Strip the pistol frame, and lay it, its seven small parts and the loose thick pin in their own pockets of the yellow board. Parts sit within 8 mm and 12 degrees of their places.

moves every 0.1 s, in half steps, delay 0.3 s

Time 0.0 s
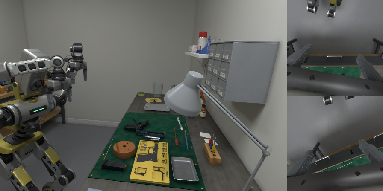C515 R394574465500600500533500594110e331537435 L392559540500600500534500594110e364537598

hold
R500496500 L500496500
R500488500e500488500 L500488500e500488500
R500478500e500476500 L500478500e500476500
R500468500e501464498 L500468500e499466502
R500458500e500460500 L500458500e500460500
R500448500e501456503 L500448500e499456496
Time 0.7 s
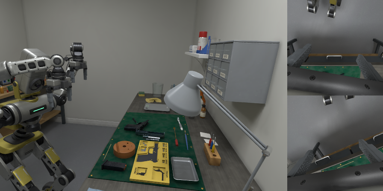C515 R394572465500600500533500594110e331536436 L392557540500600500534500594110e364536598

R500450500e501458503 L500450500e499456496
R500456500e500458500 L500456500e501458498
R500460500e500458500 L500460500e500458500
R500458500e500458500 L500458500e500458500
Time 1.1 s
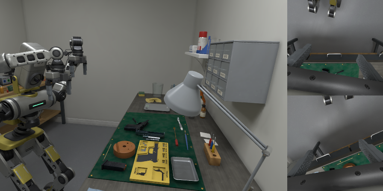C515 R394562465500600500534500594110e331528436 L392547540500600500534500594110e364528598

R500456500e500458500 L500458500e500458500
R500456500e500458500 L500456500e500458500
R500460500e500458500 L500460500e500458500
R500460500e500458500 L500460500e500458500
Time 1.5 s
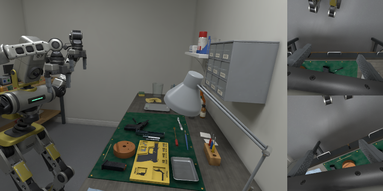C515 R394553465500600500534500594110e331519436 L392538540500600500534500594110e364518597

R500458500e500458500 L500458500e500458500
R500456500e500458500 L500456500e500458500
R500458500e500458500 L500458500e500458500
R500462500e500458500 L500462500e499458502
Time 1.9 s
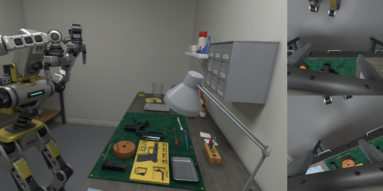C515 R394544465500600500534500594110e331510436 L392529540500600500534500594110e364509597

R500462500e500458500 L500460500e499458502
R500458500e500458500 L500458500e500458500
R500458500e501458498 L500458500e502458501
R500460500e501458498 L500462500e501458503
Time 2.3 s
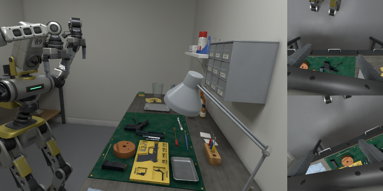C515 R394536465500600500533500594110e331501436 L392520540500600500534500594110e364500597

R500468500e499458497 L500468500e501460504
R500476500e499466497 L500476500e501468504
R500486500e499482497 L500486500e501482503
hold
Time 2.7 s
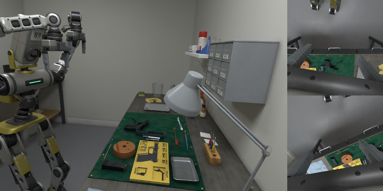C515 R394527465500600500533500594110e331491436 L392512540500600500534500594110e364491598

hold
hold
hold
R500500500 L500500500 B501500499
B506500491
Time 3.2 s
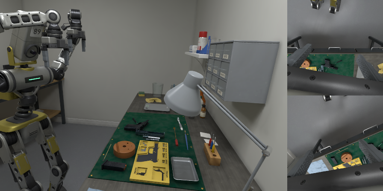C515 R394525465500600500534500594110e331487435 L392509540500600500534500594110e364487598

B515500478
B525499463
R504502495 L506500496 B534498450
L504500495 B541498439
B546497432
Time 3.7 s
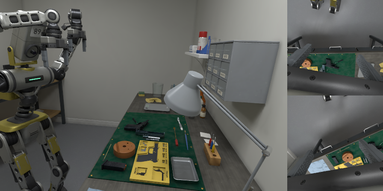C515 R395524463500600500535500594110e331487434 L393509539500600500535500594110e369487596

B550497427
R499500497 B551497426
B549497428
B545497433
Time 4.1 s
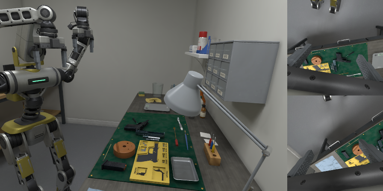C515 R399525441500600500552500586110e331487424 L412509515500600500552500586110e396487577

B539497441
R499498502 B532498452
B523499465
B513500479
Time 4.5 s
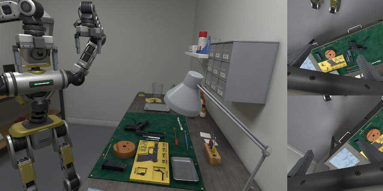C515 R400525414500600500569500573110e329487413 L428509484500600500569500573110e425487548

R500498506 B504500495
L498498506 B500500510
B499500523
B500500535
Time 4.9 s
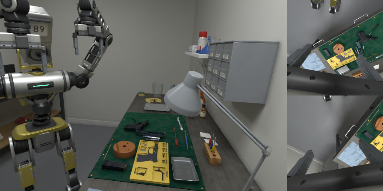C515 R397525400500600500576500565110e327487407 L433509467500600500576500565110e438487531

R503500499 L502502501 B500500547
R502500501 B501500557
B501500566
B500500572
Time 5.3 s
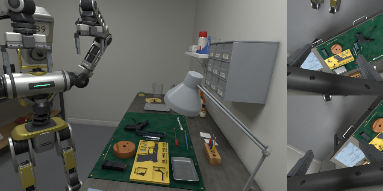C515 R402524403500600500572500569110e332487406 L434509472500600500572500569110e435487536

R502500501 B500500576
L499498502 B500500577
B500500576
B500500573
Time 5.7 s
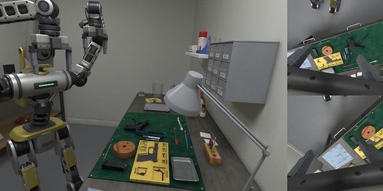C515 R418525415500600500558500581110e349487404 L436509488500600500558500581110e425487552

B500500568
B500500560
B500500551
R499500497 B500500540
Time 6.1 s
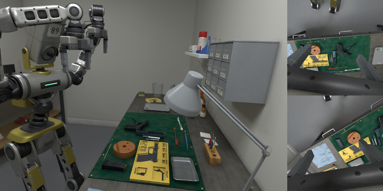C515 R433524432500600500538500592110e368487406 L434509508500600500538500592110e409487567

B500500527
B500500514
R499500497 L501500498
hold
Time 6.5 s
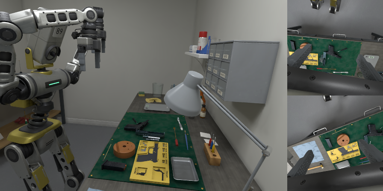C515 R441524446500600500523500597110e381487410 L430509521500600500524500597110e397487575

L501500498
hold
hold
R520514503500516481470e492502487 L503522516501484498460
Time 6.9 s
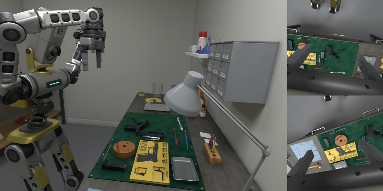C515 R442524447500600500521500598110e383487410 L430509522500600500521500598110e395487576

R540528505502532463500e490508467 L508544534501464496460
R550536508503540453500e493516458 L511562550500450494460
R554538509506542451500e492512466 L513572555500442494464
R556542510508544450500e493508477 L514578559500438494500
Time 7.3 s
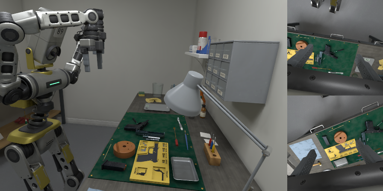C515 R445527448509600500529498596082e382487409 L430512524501600500513500599087e394488577

R558544511511544449500e499506485 L514576559500438494500
R558550515517542449500e509510491 L512576559500438494500
R557556519525538451500e513506500 L514576559500438494500
R553566530539528458500 L515576558498438493500
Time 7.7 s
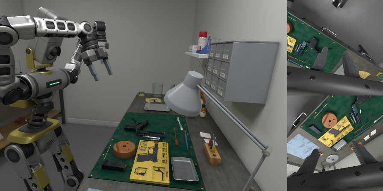C515 R456535450543590496553479582080e381489402 L433528536505600502471500596036e389494588

R544574544551514468500 L515572556496438492500
R531578552561500482500 L517568550492438491500
R519576557563492494500 L519564544487440489500
R512572559563502500500 L521558537481442487500
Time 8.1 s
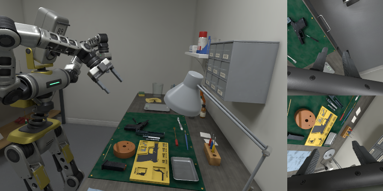C515 R468548455569572501558444560080e384491401 L436544549509600503431503573036e385503599

R512570559562516504500 L525550534475444487500e487588544
R513564557558528504500 L526540523471450486500e477574532
R513556549551534506500 L525534515470456484500e452542518
R510550546546540507500 L526526511466458480500e433514505
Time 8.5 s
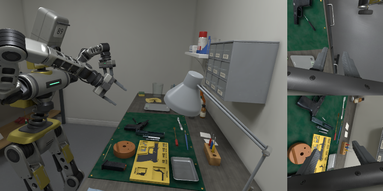C515 R472564468572562531555421528080e393501396 L440557558516599497408516535036e382518608

R510550546546546507500 L529520508461460478500
R512554546545550511500 L535522501456462479500
R511554544544550513500e554562560 L543526497454464478500
R509550541542552514500e546554570 L554542491451468484500
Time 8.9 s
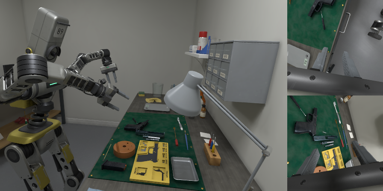C515 R474576479578554532561422483080e407519396 L446564561533593481406533498036e373528613

R508550540540554513500e540556575 L565560484449474489500
R508552540539554515500 L571578475453484497500
R508550540539552515500 L573588472458494505500
R505550542539552515500 L568594466465504511500
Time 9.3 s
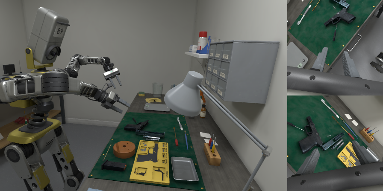C515 R476585487582553521554437444080e419534408 L454569560550579464414539466036e363530613

R505552542538552513500 L566596465472512516500
R505552542538552513500 L565596465475516517500
R505552542539552515500 L563596464475518517500
R504548539535548514500 L552584469478516514500
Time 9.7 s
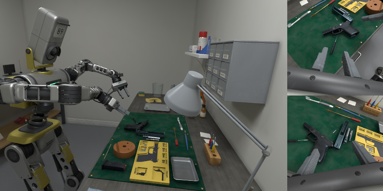C515 R477598497580560502527467410080e425548423 L471590553549565442415521451036e377539616

R501540534530540510500 L542564476484512511500
R499524521521526507500 L523536487491506508500
R499510508 L508514494
hold
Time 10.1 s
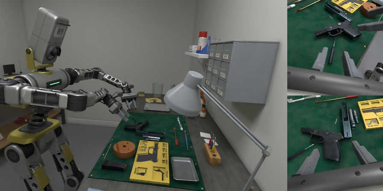C515 R478609505572569491493494400080e425560438 L484608547534559426408503460036e398554612

R500500500
hold
R502516501 L501514498500502500500
R506538502 L501534492
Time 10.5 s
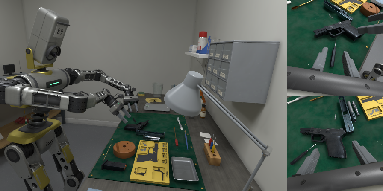C515 R478611507570571490486500401080e424564443 L486611545531557424408500462036e403559610

R507554504 L502550488500502500500
R508556503 L502552488501502498500
R506548502 L501546490
R506536500 L503534492500502500500
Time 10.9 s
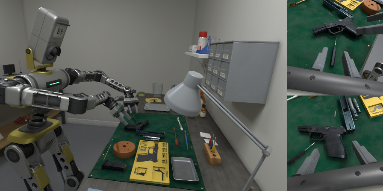C515 R479616507570571490486500401080e424565443 L486616544530557424407500463036e404560610

R502520501 L503520497
R500508500
hold
R501500498500502500460 L498500499500500500464
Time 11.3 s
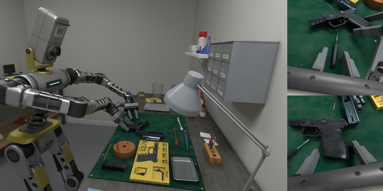C515 R480625508570571490486500401080e422570445 L486625542529557424407500464036e407565607

R500500500500502500460 L500500500
R499500502500500500460
R500500500500500500490
R500500500500500500490
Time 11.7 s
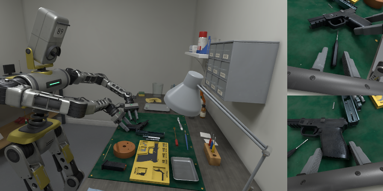C515 R480626508570571490485500401057e422571446 L486625542529557423407500464022e408565607

R500500500500500500490
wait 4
R500482500 L494480511
R500462500 L491460522
R500444500 L487444532
R500436500 L486438535
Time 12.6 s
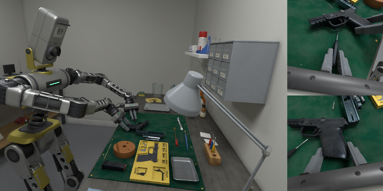C515 R480626508570571490485500401057e422571446 L486625542529557423407500464013e408565607

R502442501 L487434540
R500454500 L485436537
R500474500 L487442534
R500490500 L489452526
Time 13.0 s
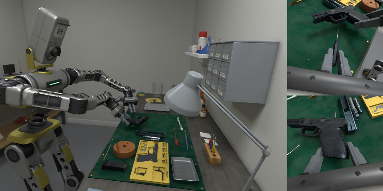C515 R480614508570571490485500401057e423566444 L484613549530557424407500464013e403559611

L495474515
L498492506
hold
hold
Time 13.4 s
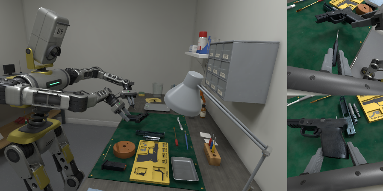C515 R480609508570571489485500401057e424563444 L481602556530557424407500464013e397553613

B501500499
B508500491
B521500475
R503500497 L505502497 B536499458
R506502494 L506502494 B549497445
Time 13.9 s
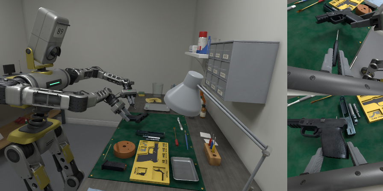C515 R480609507570571489485500401057e424563444 L481601556529557423407500464013e396553613

B557496436
L501500496 B559496433
B556497435
R497498501499500497500 B550498443
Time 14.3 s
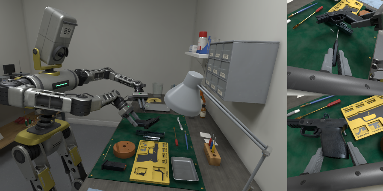C515 R497609486568571480472500404057e432563432 L505601533519557420403500477013e423553604

B540498454
B526499470
B510499487
R497496508 L496496507
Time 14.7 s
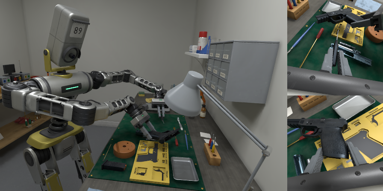C515 R517609452563571468455500411057e442563411 L532602497504557418400500495013e466553581

hold
hold
hold
hold
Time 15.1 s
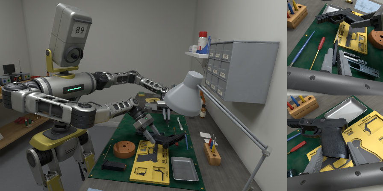C515 R519609445562570466452500412057e444563404 L536601490501557418400500499013e477553573

hold
R489500496500482500500 L487484494511490512500
R475502492500464500500 L475468485521478524500
R466500487501452498500 L465454480530470529500
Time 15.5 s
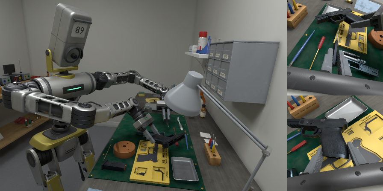C515 R519609445562570466452500412057e444563405 L536601490501557418400500499013e477553573

R461500489501448498500 L461454478533466534500
R460502489500444500500 L457458477536462537500
R455504489500440500500 L454462472537460540500
R454502487500438500500 L451466471539460540500
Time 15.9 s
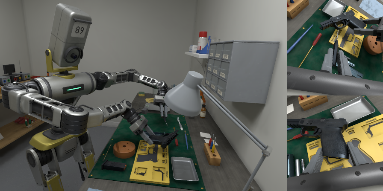C515 R514610443569570484477500403057e441563393 L531594487503570429403485482013e476551574

R454502487500438500500e444472427 L447470470539460540500
R451502488500438500500 L444476466539458540500
R449502487500440500500 L442482464539458540500
R453502489500444500500 L444488465536462537500
